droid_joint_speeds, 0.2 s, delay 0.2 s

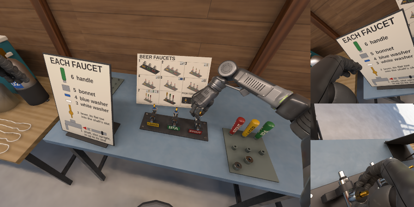R joints 65 55 -66 80 112 -88 -86, 442 -288 129, 0 -1 -100, -30 95 0, 23, tips 15 29 125, 24 66 125, 6 67 125, -10 40 65, -22 39 59. L joints 88 61 -36 127 86 -115 57, 343 270 423, 0 0 -100, -100 0 0, 96, tips 15 12 123, 21 -106 124, 4 -106 125, -13 -107 122, -28 -104 102. Torso joints 384. Base. Head -9 45. Camera 74 -12 618, 69 -11 -72, -16 -99 0

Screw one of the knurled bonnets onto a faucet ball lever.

[-0.12, 0.54, -0.17, 0.85, -0.68, 1.30, 2.10, 0.94, -0.005, -0.051, 0.023, 0.004, 0.018, 0.004, 0.002, 0.024, 0.011, 0.001, 0.000, -0.013, 0.001, 0.003, -0.005, -0.02, 0.00, -0.01, 0.00, -0.02, 0.01, -0.01, 0.00, 0.000, 0.000, 0.000, 0.000, 0.000, 0.000, 0.000, 0.000, 0.000, 0.000, 0.000, 0.000, 0.000, 0.000, 0.000, 0.004, 0.000, 0.000, 0.00, 0.00, 0.00]
